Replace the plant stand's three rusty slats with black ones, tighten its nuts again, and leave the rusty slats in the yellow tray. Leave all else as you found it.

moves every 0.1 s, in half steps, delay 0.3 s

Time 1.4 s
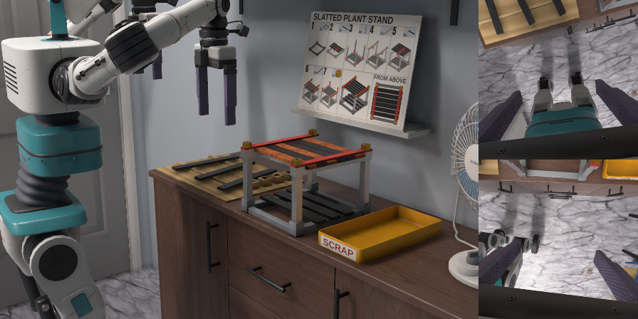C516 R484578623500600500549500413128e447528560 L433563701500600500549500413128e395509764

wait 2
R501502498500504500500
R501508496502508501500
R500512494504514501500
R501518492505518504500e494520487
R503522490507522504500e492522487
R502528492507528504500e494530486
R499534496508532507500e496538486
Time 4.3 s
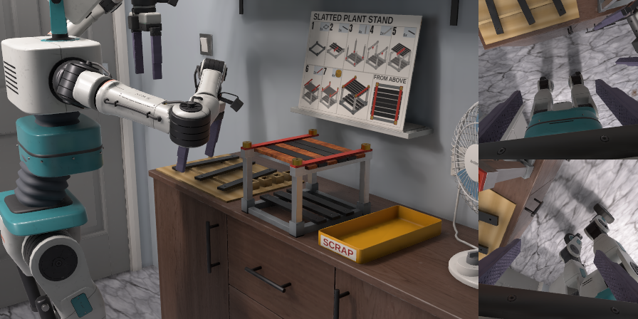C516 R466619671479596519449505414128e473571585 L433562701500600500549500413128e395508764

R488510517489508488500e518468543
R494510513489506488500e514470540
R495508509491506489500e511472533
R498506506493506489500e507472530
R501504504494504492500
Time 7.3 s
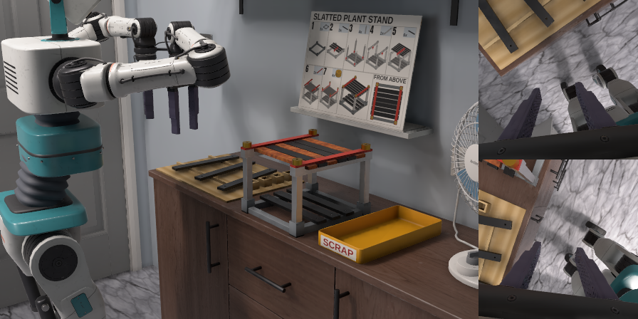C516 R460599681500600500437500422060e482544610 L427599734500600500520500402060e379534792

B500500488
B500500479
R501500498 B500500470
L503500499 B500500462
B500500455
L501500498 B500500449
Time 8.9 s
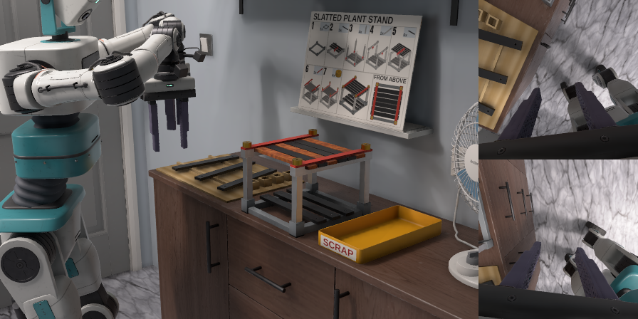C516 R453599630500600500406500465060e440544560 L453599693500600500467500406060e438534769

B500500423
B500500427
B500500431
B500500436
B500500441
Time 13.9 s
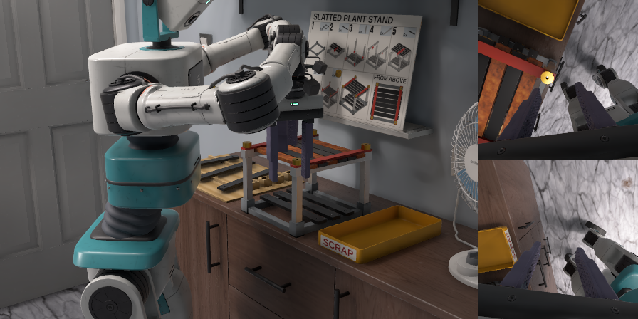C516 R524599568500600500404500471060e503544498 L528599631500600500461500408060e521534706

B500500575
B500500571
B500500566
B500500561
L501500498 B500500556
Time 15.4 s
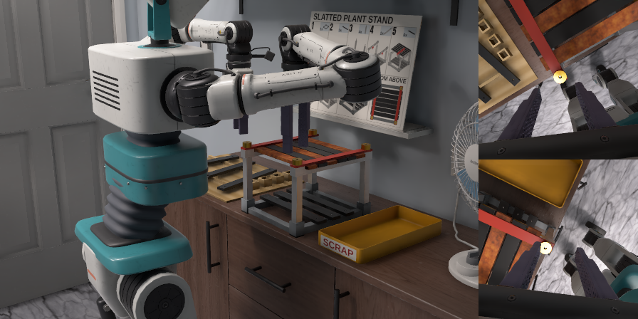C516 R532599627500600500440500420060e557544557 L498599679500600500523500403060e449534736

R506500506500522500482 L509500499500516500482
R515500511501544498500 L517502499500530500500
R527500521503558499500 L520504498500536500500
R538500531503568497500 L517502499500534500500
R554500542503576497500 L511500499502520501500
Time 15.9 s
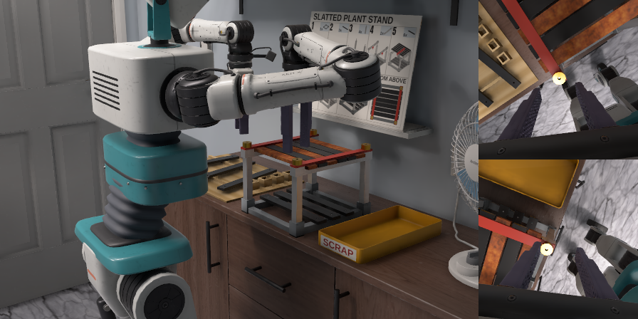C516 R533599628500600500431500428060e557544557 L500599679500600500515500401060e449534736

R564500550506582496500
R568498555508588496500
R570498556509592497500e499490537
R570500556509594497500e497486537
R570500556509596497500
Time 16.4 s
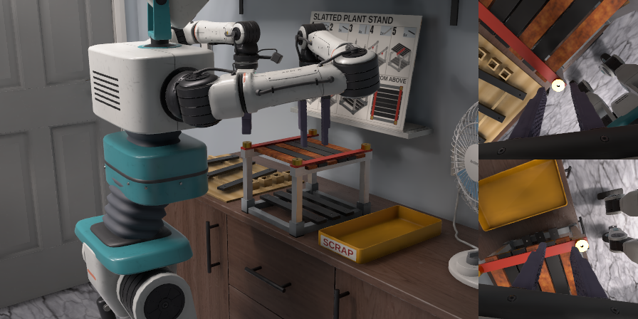C516 R547599638503600502401504490042e557543563 L503599679499600500495500400042e453536734

R570498556511594497500
R570498556513592498500
R570500556513590498500
R567500553513584498500
R557500545513578500500
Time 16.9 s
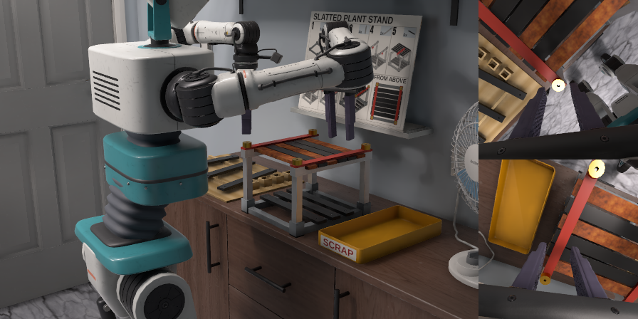C516 R566598654508599506431502572042e556541574 L503599679499600500496500400042e453536734

R545500537512572502500
R530500524510562501500
R519500514508550501500
R508500507506528500500
R503500503
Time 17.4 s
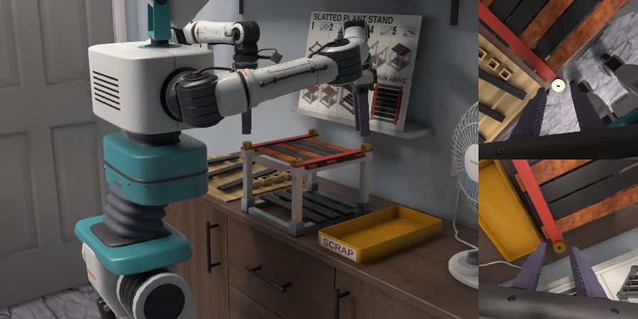C516 R581598666512599508494492600042e553541588 L503599679499600500496500400042e453536734

hold
hold
R500512500 L500512500498502499500
R501524498 L500524500
R503534499 L500534500
R502536501 L502536501501500498500
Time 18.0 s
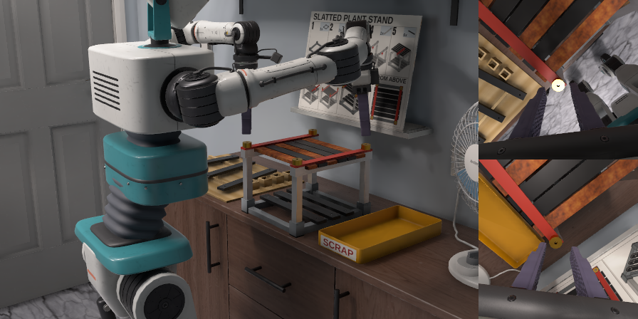C516 R583598668514599509518488598042e552541590 L503599679499600500496500400042e453536734

R500534500 L500532500
R500524500 L500524500
R500512500 L500514500
R500504500
hold
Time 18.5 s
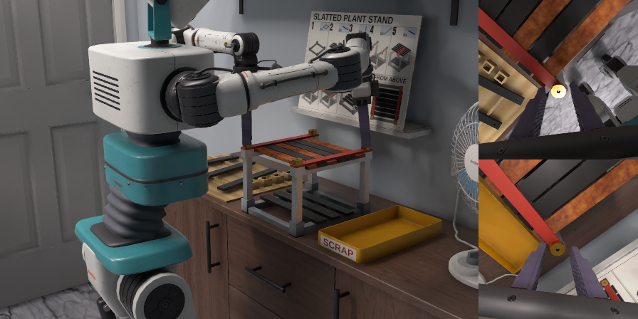C516 R584606668514599509517488598042e553545589 L503607679500600500495500400042e453540736

R500500500500500500460 L500500500500500500460
R500500500500500500460 L500500500500500500460
R500500500500500500460 L500500500500500500460
hold
L500498500500500500460
R500500500500500500474
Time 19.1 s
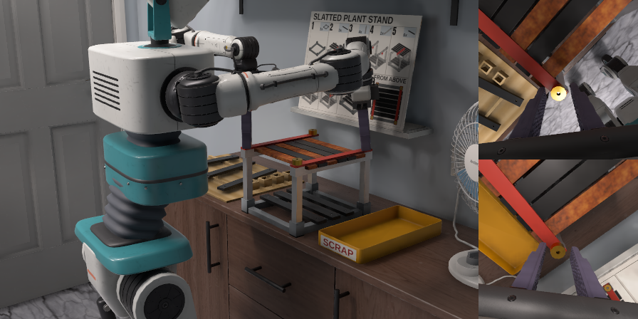C516 R584608668514599510517488598042e553546589 L503609679500600500495500400042e453541736

R500500500498492499500 L500498500500492500500e498490499
R499500502493456496500 L500498500500454500500e499486497
R499500502490414493500 L500498500500412500500
R500500500488394490500 L500498500500394500500
R500500500487392489500 L500498500500392500500e496484499
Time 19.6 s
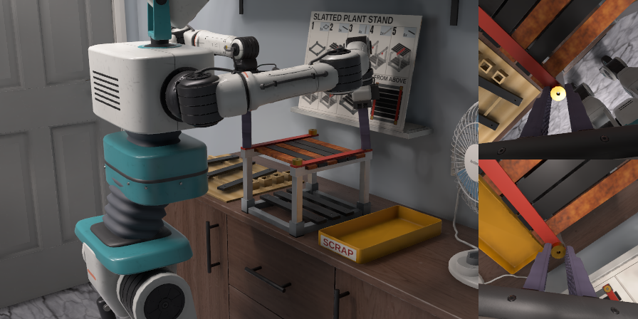C516 R584608667513599509511490599025e553546589 L503609679500600500501500400025e453541736

R500502500485392489500 L500498500500390500500
R501500498483392488500 L500498500500390500500
R501500498483394488500 L500498500500392500500e499484496
R501500498483394488500 L500498500500392500500
R503500497483392486500 L500498500500392500500
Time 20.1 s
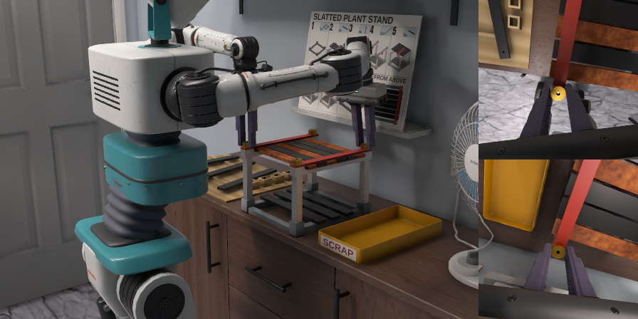C516 R583608668513599510430502571024e553546589 L503609679501600500579499439024e452537735

R503500499486392485500 L500498500500390500500e497482495
R503500499486392485500 L500498500500390500500
R504502501486392485500 L500498500500392500500
R504502501485392487500 L500498500500392500500e497480495
R504502501487394488500 L500498500500392500500
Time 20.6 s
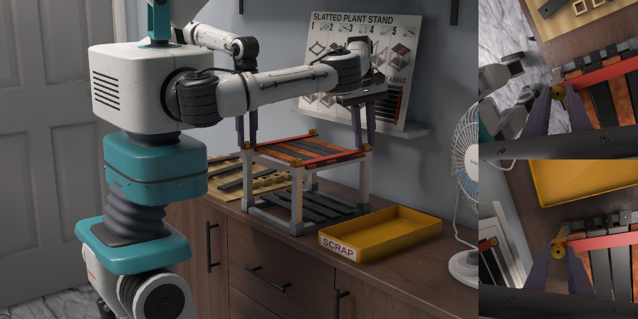C516 R583608668512599510404514476025e553546589 L503609679500600500593500537024e452533734

R502502501487394488500 L500498500500392500500
R501502503487392488500 L500498500500390500500e496478492
R501502503487392489500 L500498500500390500500
R504502501486392491500 L500498500500392500500
R504502501486392491500 L500498500500392500500e497476491
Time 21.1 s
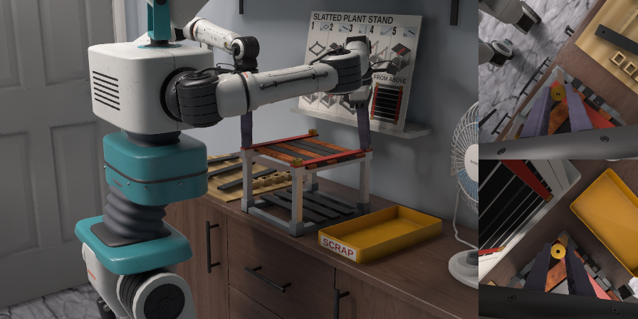C516 R583608667513599509473512405025e553546589 L503609679500600500515500599024e452529733

R502502501487400489510 L500498500500398500510
R502500501490436491500 L500498500500434500500
R504500501497480495500 L500498500500480500500
R504500501504536501500 L500498500500538500500
R500500500510584507500 L500500500500584500500
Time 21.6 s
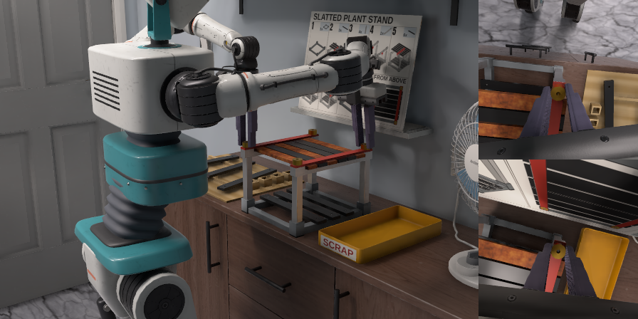C516 R583608667513599510571498430024e553547589 L503609679500600500420500560024e451523730

R497500501514604509500 L500502500500604500500e501518509
R499500502514606509500 L500500500500608500500
R500500500513608511500 L500500500500610500500
R500500500515608511500 L499500502500608500500
R500500500516606509500e501494498 L500500500500608500500e500514506
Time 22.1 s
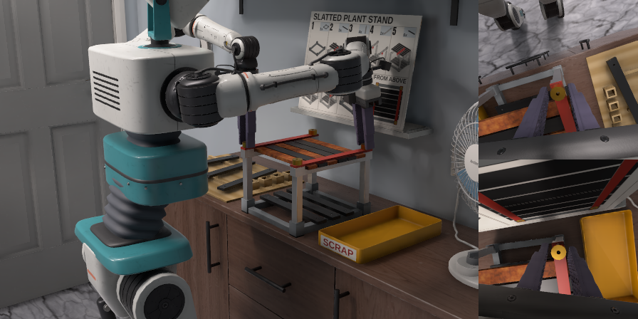C516 R583608668514599510522506403035e553547589 L503609679500600500466500594034e451525731

R500500500516606509500 L500500500501608498500
R500500500515608511500 L500500500500608500500
R500500500513608511500 L500500500500608500500e503514505
R500500500513606511500 L502502501500608500500
R498500499516606509500 L500500500500608500500
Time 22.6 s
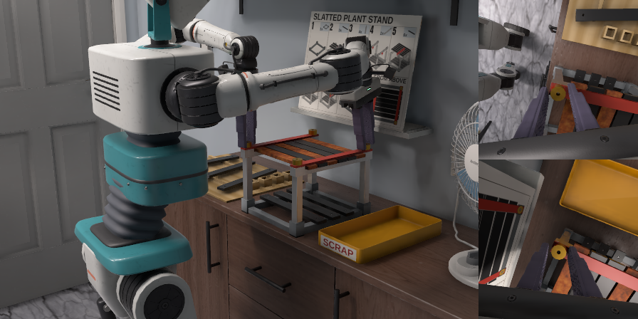C516 R584608668514599510428517433035e553546589 L502609679501600500564500577034e452531733

R500502500516606509500 L500500500500608500500
R500500500513606511500 L500500500500608500500e499510504
R500500500513608511500 L500500500500608500500
R500498500516608509500 L500500500500608500500
R500500500516606509500 L500500500500608500500
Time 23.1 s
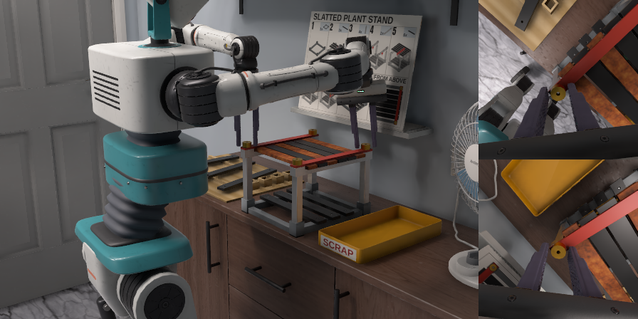C516 R584608668514599509405510529035e553546589 L503609679500600500599500485034e452536735

R500500500513606511500 L501500498501610498500e502508501
R500500500513606511500 L500500500501610498500
R500500500514608509500 L500500500502608501500
R500500500514608509500 L500500500502608501500
R500500500514600509489 L500500500500600500489e502508501
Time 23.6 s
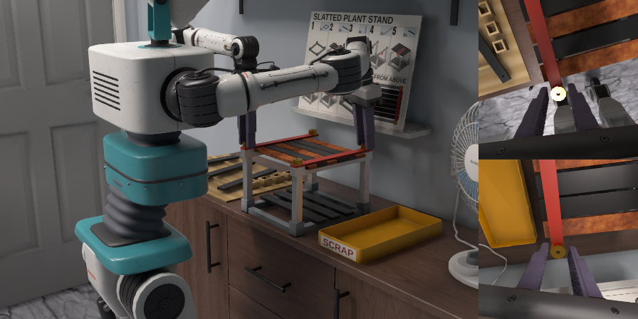C516 R584608668513599509465496594035e553546589 L503609679500600499546499411034e453539735

R500500500510564507500 L500500500500566500500
R500500500503528503500 L500500500500528500500
L500502500500508500500
hold
hold
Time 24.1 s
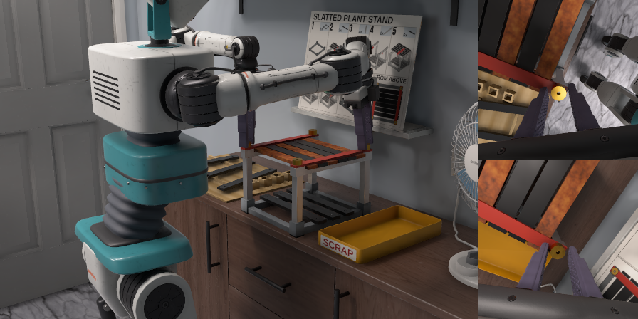C516 R584608668513599510553485584035e553546589 L503609679500600500458500409034e453542736

hold
hold
hold
hold
R502500501495456496497 L500500500500454500500
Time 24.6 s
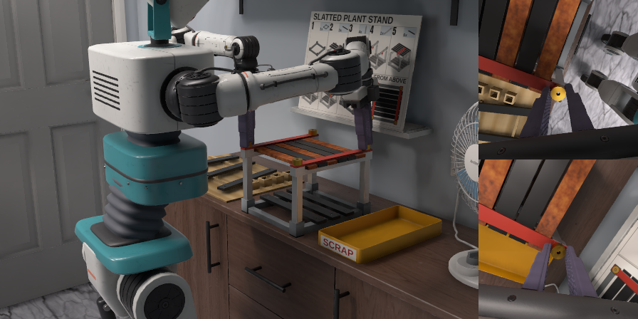C516 R583608668513599509554485583026e553546590 L503609679500600500456500410025e453542736

R502500501490410493500 L500500500500408500500
R502500501487394489500 L500500500500394500500e499482496
R502500501487392489500 L500500500500392500500
R500500500487392489500 L500500500500390500500
R500500500487394489500 L500500500500392500500
R500500500485394489500 L500500500500392500500e499486497
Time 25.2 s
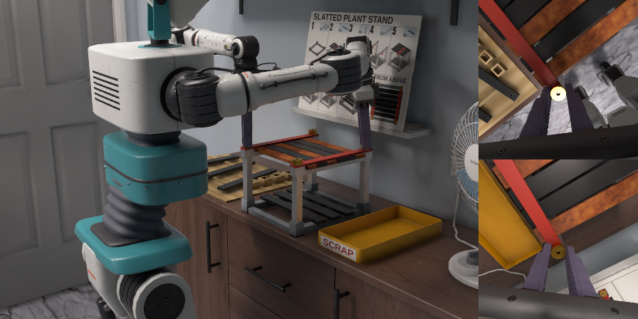C516 R584608667513599509503490599026e553546590 L503609679500600500509500400025e453540736

R500500500485392489500 L500500500500392500500
R500500500485392489500 L500500500498392499500
R500500500484392491500 L500500500498392499500e494484498
R502502501484394491500 L500500500500390500500
R502502501487394489500 L500500500500390500500
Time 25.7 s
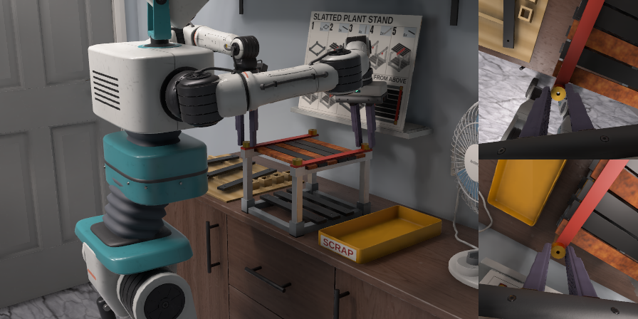C516 R583608668514599509411508545026e553546589 L503609679500600500594500467025e453536735

R502502501487392489500 L500500500498392499500e495482496
R502500501487392489500 L500500500498392499500
R502500501487394489500 L500500500499392502500
R502502501485394489500 L500500500499392502500
R502502501485392489500 L500500500500392500500e498480493
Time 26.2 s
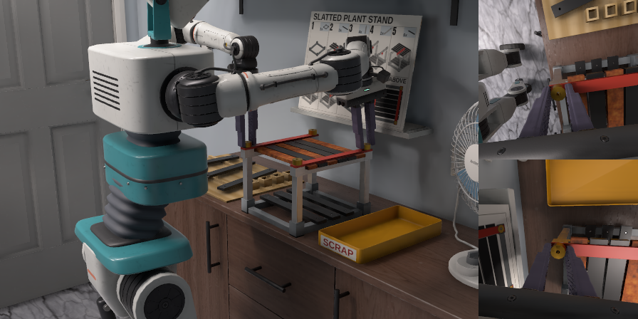C516 R583608667513599509417516447026e553546589 L503609679501600500576500564025e452532734

R502500501487392489500 L500500500500392500500
R502500501487394489500 L500500500500392500500
R502500501487394489500 L500500500500392500500e496478492
R501500503485392489500 L500500500500392500500
R501500503487400489509 L500500500500398500509
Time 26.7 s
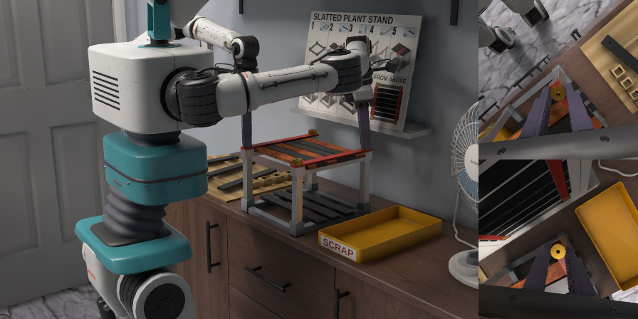C516 R583608667513599509504509400025e553546589 L503609679500600500484500599025e451528732

R502500501492436493500 L500500500500432500500
R502500501497480497500 L500500500500478500500
R502500501503536503500 L500500500500538500500
R498500499510584507500 L500500500500586500500e500514506
R498500499514604509500 L500500500500606500500
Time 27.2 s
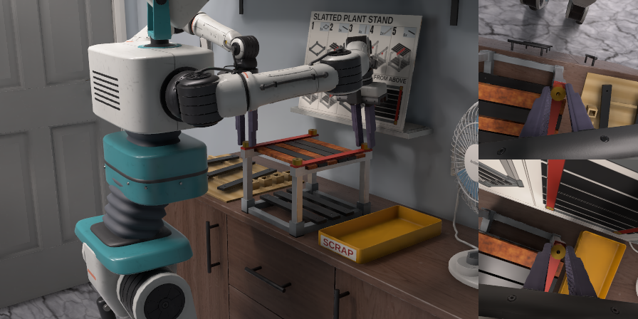C516 R584608668513599510574497433029e553546589 L503609679500600500417500556025e451523730

R500500500516606509500e501494498 L502500501500608500500
R500500500515606511500 L502500501500608500500
R500500500513608511500 L499500502500608500500e502516507
R500502500513608511500 L500500500500608500500
R498502499516606509500 L500500500501608498500
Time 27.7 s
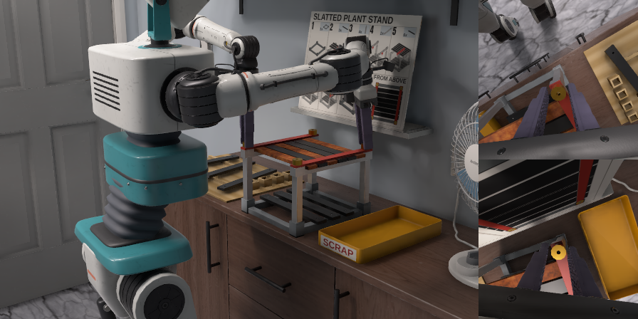C516 R584608668514599510501509400034e553546589 L503609679500600500486500599034e451527732

R500500500516606509500 L500502500500608500500
R500500500515606511500 L500500500500608500500e501512503
R500500500513606511500 L500500500500608500500
R500500500513608511500 L500500500500608500500
R500500500514608509500 L500500500500608500500
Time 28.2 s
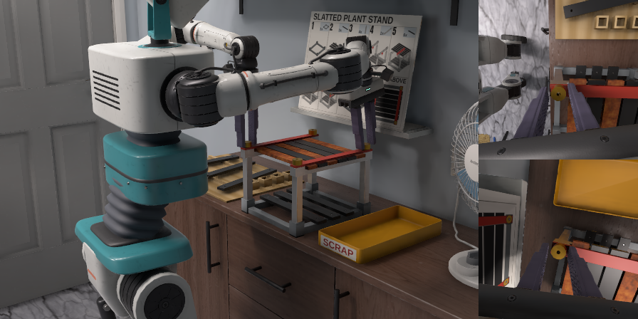C516 R584608668514599510415517449034e553546589 L503609679500600500578500562034e452532734

R500500500516606509500 L500500500500608500500e501510503
R500500500516606509500 L500500500500610500500
R500500500513608511500 L500500500501610498500
R500500500513608511500 L500502500501608498500
R500500500514606509500 L500500500502608501500e504508501
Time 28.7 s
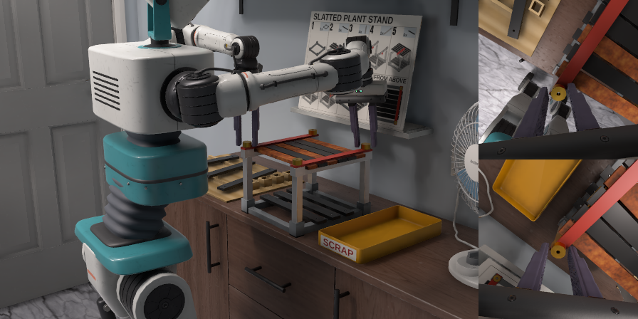C516 R584608668514599510412507548034e553546589 L503609679500600500594500465034e452536735

R500500500516606509500 L500500500502608501500
R500500500516608509500 L500500500500608500500
R500500500513608511500 L500500500500608500500e502510501
R500500500513600511489 L500500500500600500489
R500500500509564505500 L500500500500566500500
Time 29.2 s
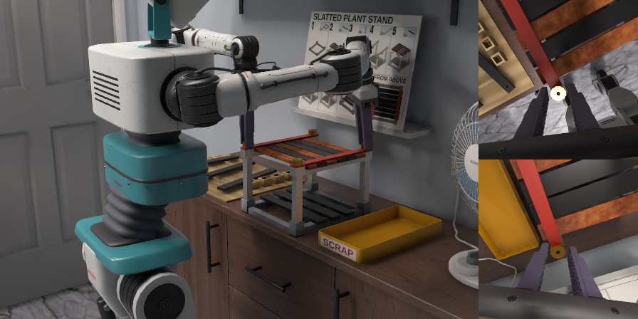C516 R584608668514599510485493599034e553546589 L503609679500600500527500404034e453540735

R500500500502520501500 L500500500500520500500
R500500500495462496500 L500500500500462500500
R500498500490416493500 L500500500500416500500e499486497
R502500501486396491500 L500500500500396500500
R502500501487392489500 L500500500500392500500
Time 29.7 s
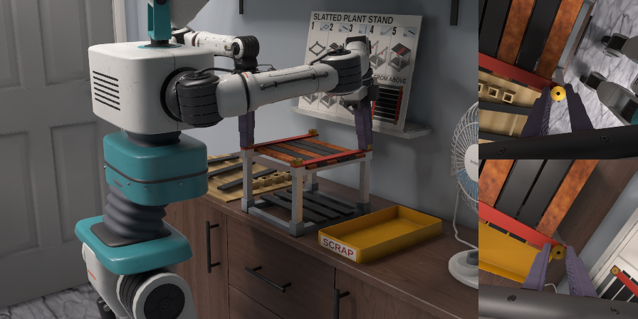C516 R583608668514599509548486586026e553546589 L503609679500600499463500407025e453542736

R499500502487392489500 L500500500500390500500
R500500500485394489500 L500500500499390502500e499484497
R500500500485394489500 L500500500499392502500
R500500500487394489500 L500500500500392500500
R502500501486392491500 L500500500500392500500e497484497
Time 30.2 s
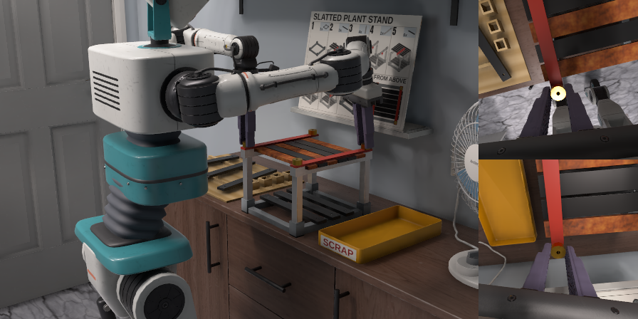C516 R584608668513599510463496593026e553546589 L503609679501600500549500413025e453539735

R502500501484392491500 L500500500500392500500
R502502501485394489500 L500500500500392500500
R500502500485394489500 L500500500500392500500
R502502501487392489500 L500500500498392499500e495480496
R502502501487392489500 L500500500498392499500
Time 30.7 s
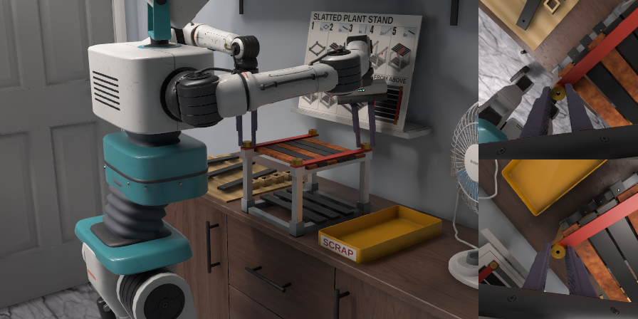C516 R583608668513599509401512506026e553546590 L503609679500600500600500508025e453535734

R502502501487394488500 L499500502500390500500
R502502501485394489500 L500500500500390500500
R502502501485392489500 L500500500500392500500e496480494
R502502501487392489500 L500500500500392500500
R502500501487392489500 L500500500499392502500
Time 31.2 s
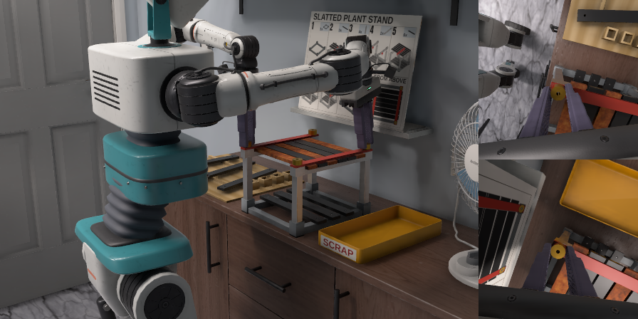C516 R583608668513599509445515418026e553546589 L503609679500600500544500590025e452531733

R502500501487394489500 L500500500499392502500e496478494
R501500503485394489500 L500500500500392500500
R500500500486400491509 L500500500500398500509
R500500500491434495500 L500500500500434500500
R502500501497472497500 L500500500500472500500
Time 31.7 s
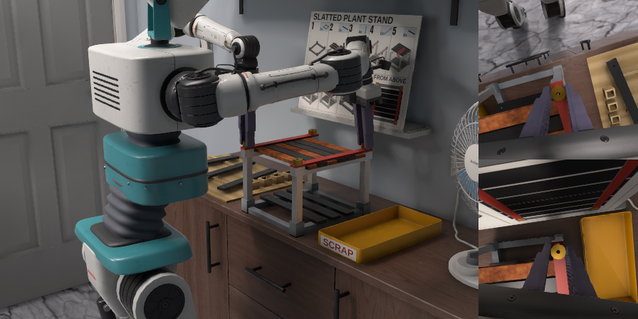C516 R583608667513599509534504406026e553546589 L503609679500600500454500589025e451525731

R502500501499492497500 L500500500500492500500
hold
hold
hold
hold
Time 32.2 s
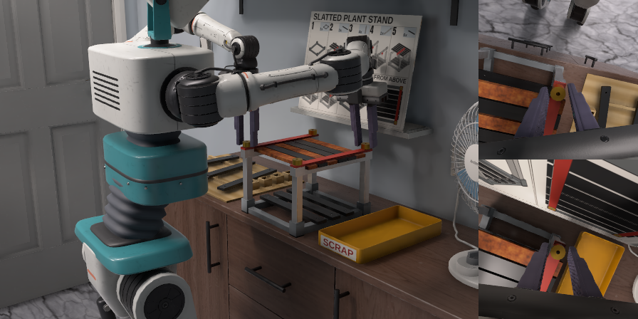C516 R584608668513599509576496435035e553547589 L503609679500600500416500554034e451523730

hold
R498500499507546504500 L500500500500546500500
R498500499512590508500 L500500500500592500500e500514506
R500500500513604511500e499494504 L500500500500606500500
R502500501513606511500 L500500500500608500500
R500500500516608509500 L500500500500610500500
R498502499516608509500 L500500500500608500500
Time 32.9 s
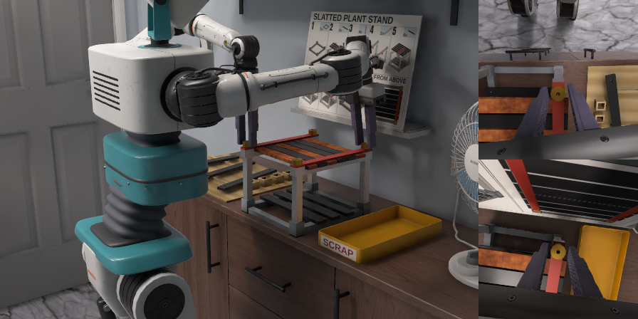C516 R583608668514599510558500419035e553547589 L503609679500600500432500573034e451525731

R500500500515608511500 L500500500500608500500e500514506
R500500500513606511500 L500500500501608498500
R500500500513606511500 L500500500501608498500
R500500500516606509500 L500500500500608500500
R500500500516606509500 L500500500500608500500e503514503
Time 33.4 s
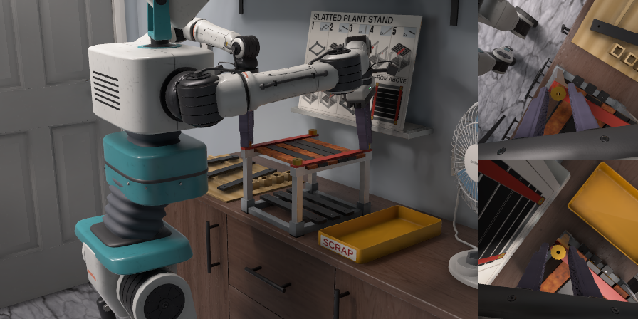C516 R584608668514599510452515414035e553546589 L503609679500600500537500593034e452530733

R500500500513608511500 L500500500500608500500
R500500500513608511500 L500500500500608500500
R500502500516606509500 L500502500502608501500e504512501
R500500500516606509500 L500500500502608501500
R500500500513608511500 L500500500500608500500
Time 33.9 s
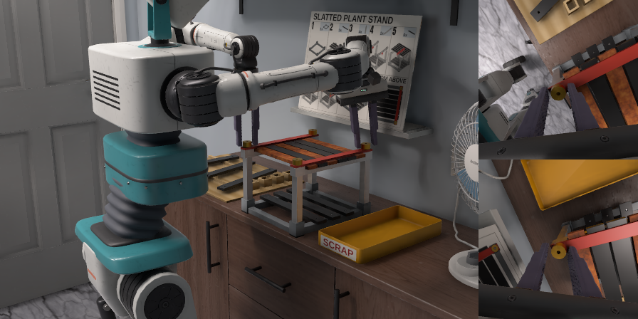C516 R584608668513599509401514499035e553546590 L503609679501600500599500515034e452534735

R500498500513608511500 L500500500500608500500e501512504
R499500502514606509500 L499500502500608500500
R500500500514606509500 L501500498500610500500
R500502500516606509500 L500500500500608500500e502510501
R500500500516608509500 L500502500500608500500
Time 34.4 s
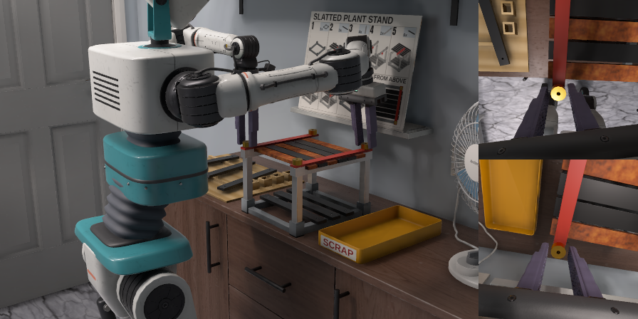C516 R584608668513599509447499585035e553546590 L503609679500600500564500423034e453538735

R501498498513600511489 L500500500501602498489
R500498500508564507500 L500500500501566498500
R499500502502520501500 L500500500502520501500
R500502500495464496500 L500500500500462500500e501490496
R500500500488416492500 L500500500500414500500
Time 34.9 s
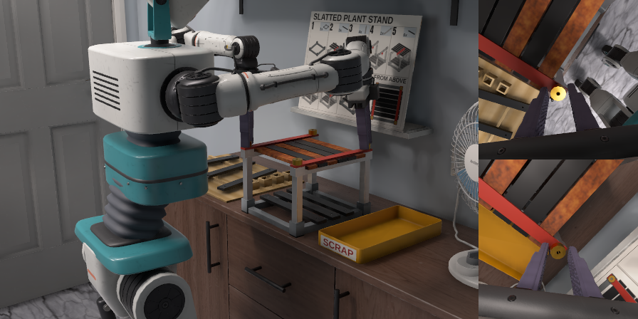C516 R584608667513599510543486589035e553546589 L503609679500600499468499405034e453542736

R500500500486396491500 L500500500500396500500
R500502500486392491497 L500500500500392500500e499486497
R502502501487392489500 L500500500500390500500
R502500501487394489500 L500500500500392500500
R502500501485394489500 L500500500498392499500e497484497
